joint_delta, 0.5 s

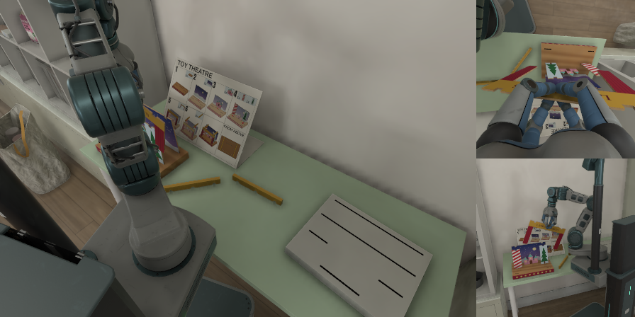R joints -48 1 -35 117 27 86 -10, 341 244 378, 17 13 -98, 85 48 22, 5, tips 0 -12 156, 12 0 156, 0 12 156, -11 0 157. Torso joints 571. Base. Camera -200 -286 809, 67 23 -71, 33 -94 0

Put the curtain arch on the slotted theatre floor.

R528393830354358480753495t500519488i472498479m499474482r530498479 B500500500
